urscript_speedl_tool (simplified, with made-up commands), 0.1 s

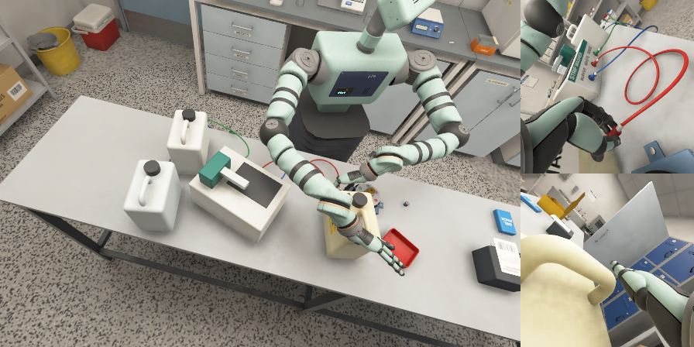R 374 700 186, 27 93 -26, 73 -37 -58, 25, tips 47 87 62, 22 121 81, 4 129 86. L 373 795 435, 1 98 -20, 100 0 5, 10, tips 13 -28 104, 20 -49 106, 6 -51 105. Base. Camera 853, 9 85 52, 99 -11 0

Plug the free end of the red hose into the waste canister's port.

right: speedl(in_tool([-0.004, -0.013, 0.033, 0.00, 0.00, 0.00]), a=5)
right: rq_move(176)
right: set_thumb([0.000, 0.000, 0.000])
right: set_index([0.000, 0.000, 0.000])
right: set_middle([0.000, 0.000, 0.000])
left: speedl(in_tool([0.000, 0.000, 0.000, 0.00, 0.00, 0.00]), a=5)
left: rq_move(255)
left: set_thumb([0.000, 0.000, 0.000])
left: set_index([0.000, 0.000, 0.000])
left: set_middle([0.000, 0.000, 0.000])
set_base([0.000, 0.000, 0.00])
